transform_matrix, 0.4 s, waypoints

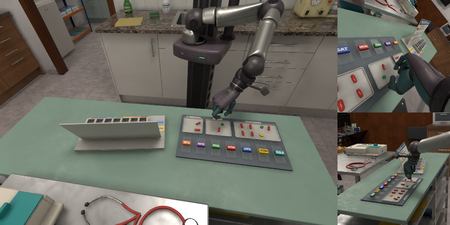R 420 300 860, 0 0 -100, 82 -58 1, 9, tips 17 29 107, 17 64 108, 6 43 74, -10 40 66, -21 39 59. Base. Camera 988 385 1414, -61 -38 -69, -50 87 -4
matrix: 0.578 0.816 0.005 0.420 0.816 -0.578 -0.004 0.300 -0.001 0.007 -1.000 0.860; gripper: 0.009; thumb: 0.017 0.029 0.107; index: 0.017 0.064 0.108; middle: 0.006 0.043 0.074; ring: -0.010 0.040 0.066; little: -0.021 0.039 0.059
base: 0.000 0.000 0.000

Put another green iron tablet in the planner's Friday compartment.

matrix: 0.584 0.812 0.000 0.417 0.812 -0.584 -0.002 0.306 -0.001 0.001 -1.000 0.808; middle: 0.006 0.043 0.073
